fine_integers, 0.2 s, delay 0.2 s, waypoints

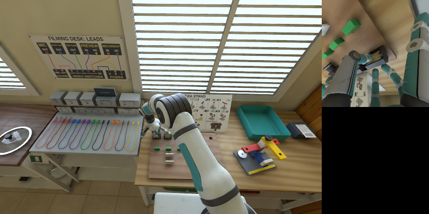R 610 243 854, 0 -24 -97, 100 1 0, 31, tips 0 -24 147, 111 -36 131, 14 19 147, -13 19 147, -112 -37 130. Base. Camera 25 192 1720, 70 2 -71, 4 -100 0
61026,24267,85369,20845,20966,-2602,3106,0,-2372,14662,11105,-3574,13096,1390,1922,14677,-1349,1882,14668,-11247,-3667,12952,0,0,0

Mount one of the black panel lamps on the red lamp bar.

61029,24258,84745,20834,20973,-2562,2168,0,-1472,14663,11605,-3774,12496,890,1322,14677,-849,1282,14668,-11747,-3767,12452,-21,4,-6
